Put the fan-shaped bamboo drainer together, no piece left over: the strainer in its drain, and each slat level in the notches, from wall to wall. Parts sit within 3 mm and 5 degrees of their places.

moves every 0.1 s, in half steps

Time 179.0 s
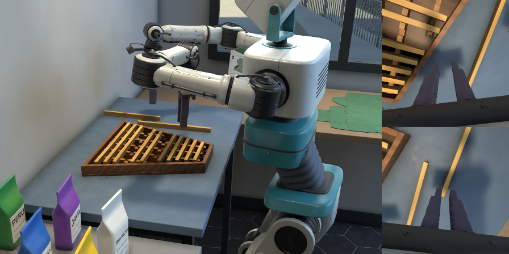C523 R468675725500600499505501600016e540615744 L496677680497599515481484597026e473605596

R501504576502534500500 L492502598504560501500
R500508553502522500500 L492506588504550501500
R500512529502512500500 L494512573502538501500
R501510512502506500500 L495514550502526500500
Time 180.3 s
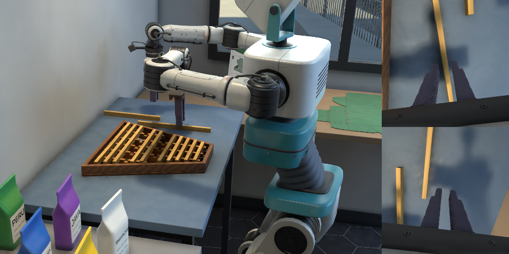C523 R468677735500600500520500598016e542615746 L494687700504598517519482597026e480615615

L501526506
L501516504
hold
L500502500
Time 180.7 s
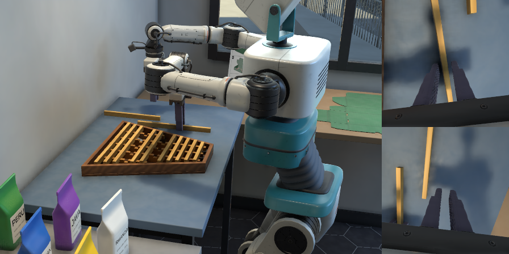C523 R468677735500600500520500598016e542615746 L494691701504598517519482597026e480617616

L500500500
hold
L500500500500500500474
hold
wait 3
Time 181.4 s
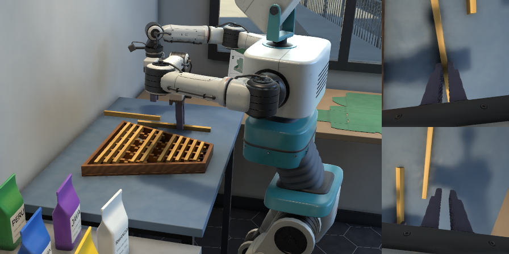C523 R468677735500600500520500598016e542615746 L494691701504598517519482597010e480617616

hold
L500498500
L500486500
L500470498
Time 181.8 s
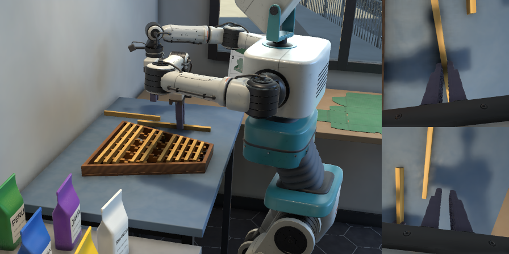C523 R468677735500600500520500598016e542615746 L494690701504598517519482597010e480616616

L494446491
L485428479500494500500
R500500500 L467438456498470500500
L455462437498448500500
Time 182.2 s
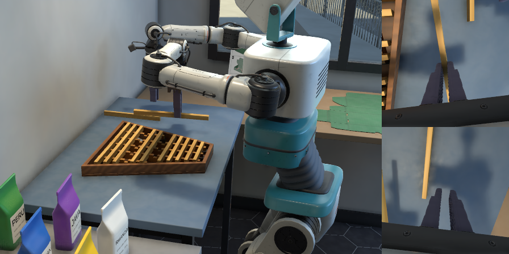C523 R468677735500600500520500598016e542615746 L492678698502598518514482597010e478609610

L449482432498440500500
L451492431498438499500e484476440
L455498437495436497500
L457500438493436497500
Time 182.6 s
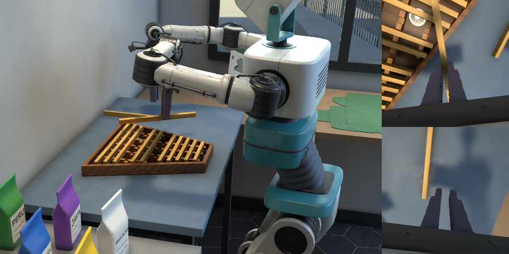C523 R468677735500600500520500598016e542616746 L480674681494599515463484592010e474604597

L459500440491438496500
L459500440490438494500
L459502438492438492500
L461502437492440492500
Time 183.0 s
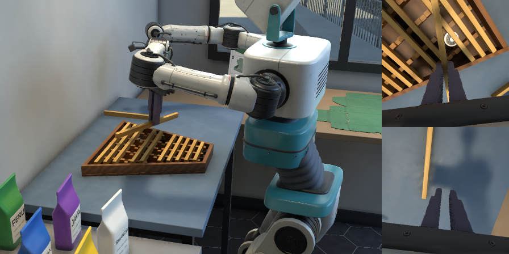C523 R468677735500600500520500598016e542616746 L471674668494600506424492565010e472603589

L461504437494442491500
L461508439494444491500
L465516448496454493500
L474524461497466497500
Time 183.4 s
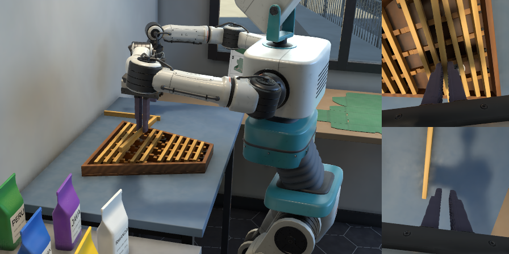C523 R468677735500600500520500598016e542616746 L462676655500600500404500529010e472605580

L487524478498482500500
L496520493
L500510500500500500500
hold
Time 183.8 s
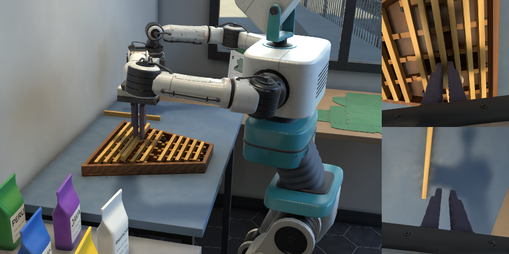C523 R468677735500600500520500598016e542616746 L461681652500600499402500521010e471607578

hold
L500500500
hold
L500504500
L499510502
L499516502
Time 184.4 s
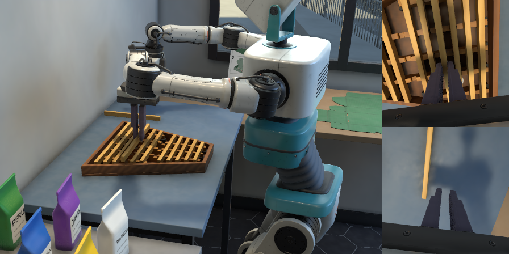C523 R468677735500600500520500598016e542616746 L460682652500600500402500521010e471607578

L500518500
L500514500
L500512500
hold
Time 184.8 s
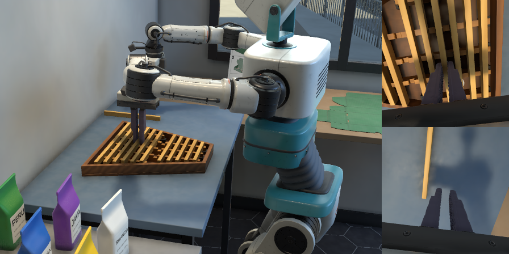C523 R468677735500600500520500598016e542616746 L461685652500600499402500521010e471609578

hold
L500500500500500500500
hold
R500500500500500500510 L500500500500500500510
L500500500500500500506
hold
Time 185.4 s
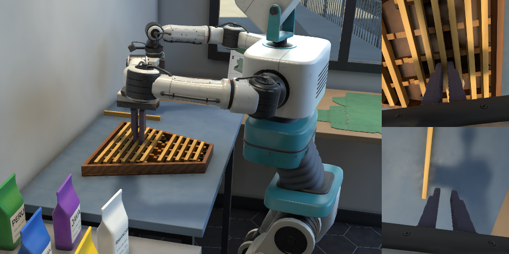C523 R468677735500600500520500598026e542616746 L461685652500600500402500521013e471609578

hold
R498500499 L500498500
R488500493 L500486500
R476500485 L500470500
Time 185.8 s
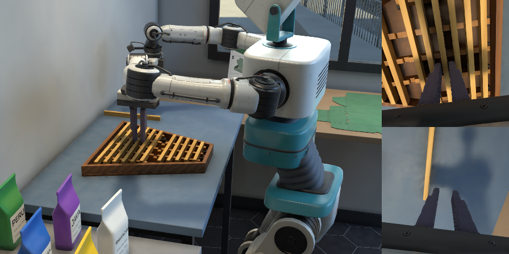C523 R466677734500600500520500598026e541616745 L461683652500600500402500521016e471608578

R459500473 L498444499
R444502464 L491422496
R445508466 L475414489e508456492
R457514473 L457420481
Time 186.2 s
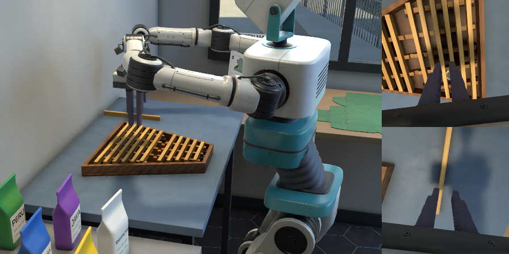C523 R455678727501600500520500598026e531615733 L457666650500600500402500521016e472601577

R474518485 L434442474
R488518494 L417468468
L410486465
L414496466
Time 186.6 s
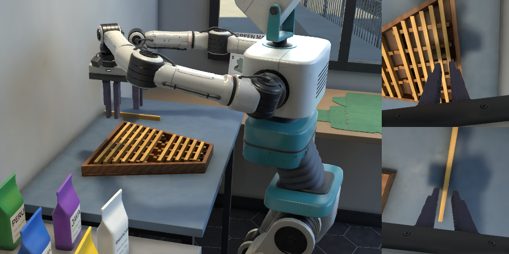C523 R453681726500600500520500598026e528616728 L439659643501600500402501521016e473599577

R500500500 L428500472
L444502478
L461502484
L477500489
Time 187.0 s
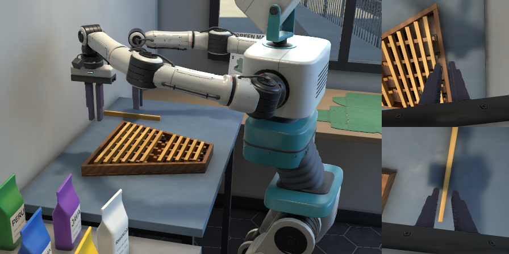C523 R453681726500600500520500598026e528617728 L428660639501600500402501521016e472600579

hold
L498500500
hold
hold
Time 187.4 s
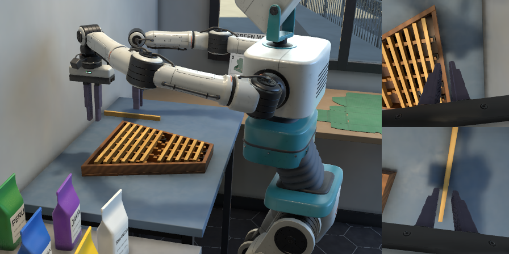C523 R453681726500600500520500598026e528617728 L427660639500600500402500521016e472600579

R500516500 L500500500
R500532500
R500540500
R500538500
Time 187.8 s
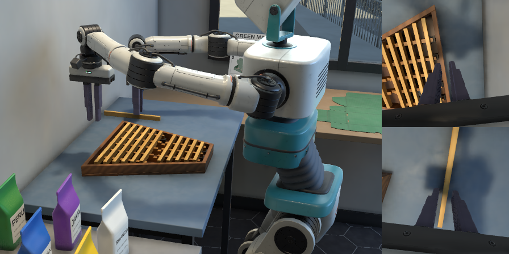C523 R453688726500600500520500598026e528619728 L427660639500600500402500521016e472600579

R500528500
R500516500
R500508500
hold
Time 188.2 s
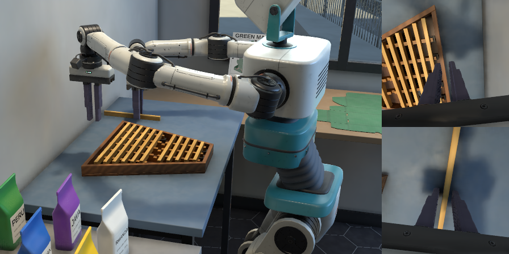C523 R453691726500600500520500598026e528621728 L427660639500600500402500521016e472600579

hold
R500500500498502500474
hold
R500500500500500500500
hold
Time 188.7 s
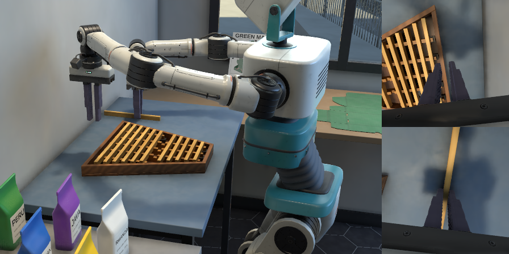C523 R453691726500600500521500598010e528622728 L427660639500600500402500521016e472600579

R500496500
R500484500
R501466498
R506442482500498500500
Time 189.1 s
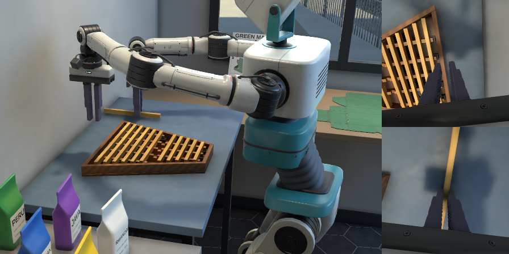C523 R453688726500600500521500598010e528620729 L427660639500600500402500521016e472600579

R512426462500492500500
R522440435500474500500
R531464411500456500500
R536484399500444498500
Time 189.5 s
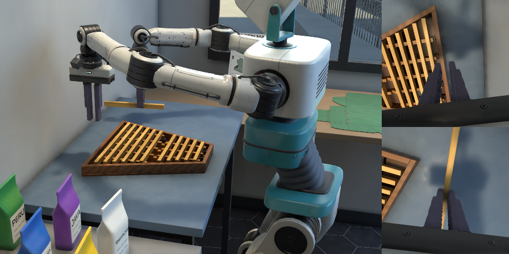C523 R457676715499600500507500600010e530614732 L427660638500600500402500521016e472600579

R536494397500438498500
R535500395498434499500
R536502397498432499500
R536502399500432498500
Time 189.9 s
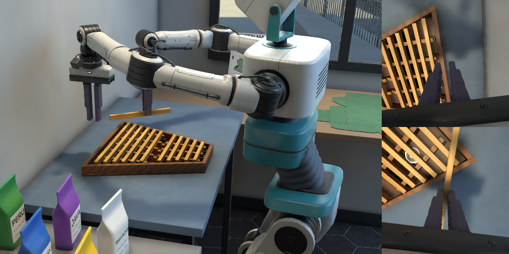C523 R465675689500600500454500589010e529614730 L427660639500600500402500521016e472600579

R534500400500434500500
R534500398498434500500
R534500398498434499500
R534502398500440498500
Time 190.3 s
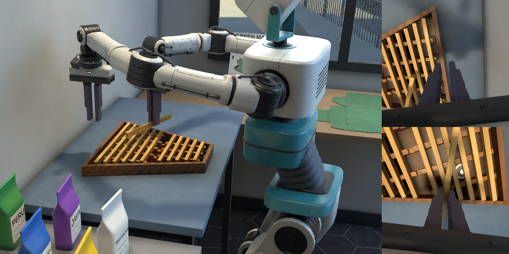C523 R473675667500600500416500554010e524615721 L427660639500600500402500521016e472600579

R533506402500446500500
R527514420498458500500
R521522442498470500500
R511524469500484500500
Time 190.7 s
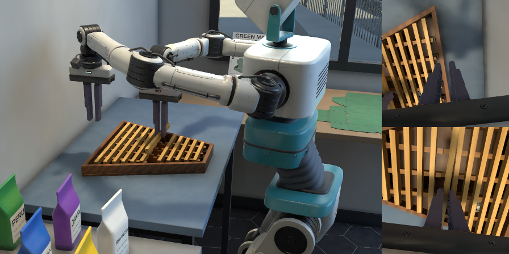C523 R479677650500600500403500526010e521616711 L427660638500600500402500521016e472600579

R504522489500494500500
R500512500
hold
hold
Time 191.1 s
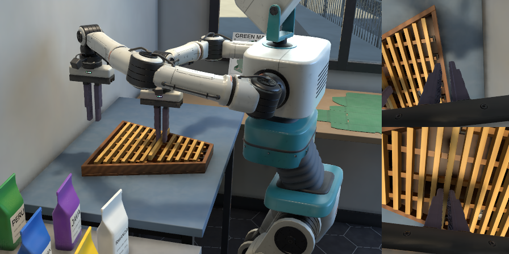C523 R480681648500600500402500521010e521617711 L427660639500600500402500521016e472600579

hold
R498504500
R499510502
R500516502
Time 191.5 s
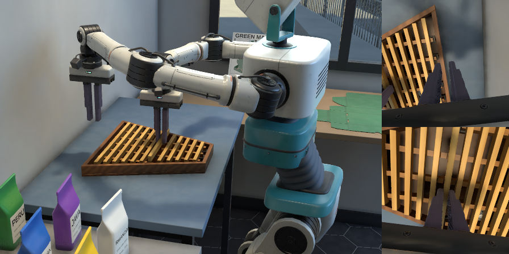C523 R479682648500600500402500521010e521618711 L427660638500600500402500521016e472600579

R500518500
R500516500
R500512500
R500508500
